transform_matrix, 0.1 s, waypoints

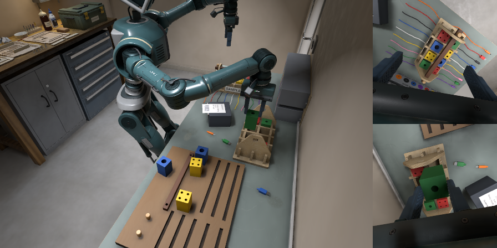R 525 -407 1073, 0 0 -100, -94 35 0, 43. L 468 110 1162, 0 0 -100, 0 100 0, 110. Base. Camera 322 -1100 1599, -6 76 -65, 100 5 -3
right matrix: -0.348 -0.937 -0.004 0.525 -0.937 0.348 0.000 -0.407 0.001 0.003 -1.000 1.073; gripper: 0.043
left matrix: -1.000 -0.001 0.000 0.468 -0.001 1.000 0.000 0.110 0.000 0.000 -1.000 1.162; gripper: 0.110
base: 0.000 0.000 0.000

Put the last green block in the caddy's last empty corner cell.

right matrix: -0.349 -0.937 0.001 0.531 -0.937 0.349 0.002 -0.405 -0.002 0.000 -1.000 1.051; gripper: 0.033
left matrix: -1.000 -0.001 0.000 0.468 -0.001 1.000 0.000 0.110 0.000 0.000 -1.000 1.163
